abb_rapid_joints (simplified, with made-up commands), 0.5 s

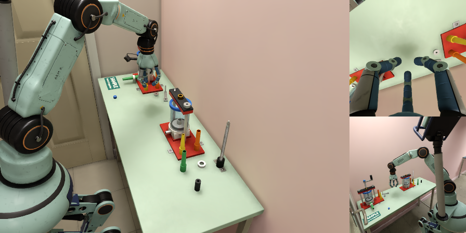R joints -36 24 85 -8 62 4, 437 309 151, -1 0 -100, 82 57 -1, 32, tips 0 -24 146, 21 12 146, -21 12 146. Torso joints 107. Base. Camera 158 -691 741, 31 73 -60, 93 -36 3
MoveAbsJ [-35.9,24.0,84.8,-8.1,61.7,4.1], v10, fine, tool0;
g_MoveTo 32.4;
Set_thumb [0.0,-24.2,146.4];
Set_index [21.0,12.3,146.3];
Set_middle [-20.9,11.9,146.3];
Set_torso [107.0];
Set_base [0.0,0.0,0.0];

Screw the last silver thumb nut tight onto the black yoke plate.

MoveAbsJ [-38.1,43.8,62.1,-8.6,64.3,-35.0], v300, fine, tool0;
g_MoveTo 32.5;
Set_thumb [0.0,-23.7,146.6];
Set_index [21.0,12.4,146.3];
Set_middle [-20.4,12.3,146.3];
